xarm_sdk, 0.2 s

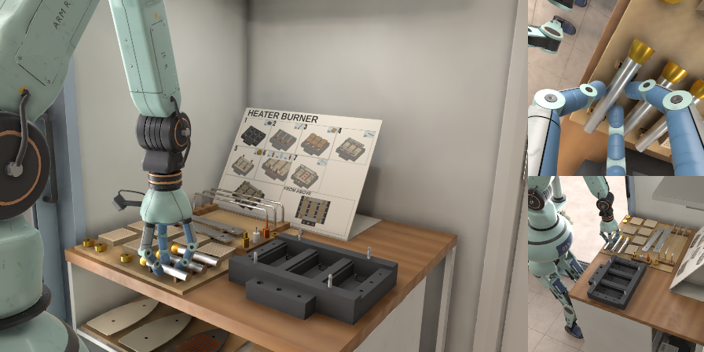R 320 75 28, 0 0 -100, 100 1 0, 24, tips 0 -21 147, 17 10 147, -17 10 147. Base. Camera -246 -577 405, 77 59 -24, 61 -79 2
arm.set_servo_cartesian([320.0, 75.0, 27.9, -179.9, -0.2, 90.3])
arm.set_gripper_position(141)
arm.move_thumb(0.0, -20.8, 146.7)
arm.move_index(16.6, 9.9, 146.6)
arm.move_middle(-16.5, 9.9, 146.6)
base.move(0.0, 0.0, 0.0)

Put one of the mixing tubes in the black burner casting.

arm.set_servo_cartesian([320.0, 75.0, 28.0, -179.9, -0.2, 90.3])
arm.set_gripper_position(94)
arm.move_thumb(0.0, -19.3, 146.5)
arm.move_index(12.1, 6.8, 146.3)
arm.move_middle(-12.1, 6.9, 146.3)
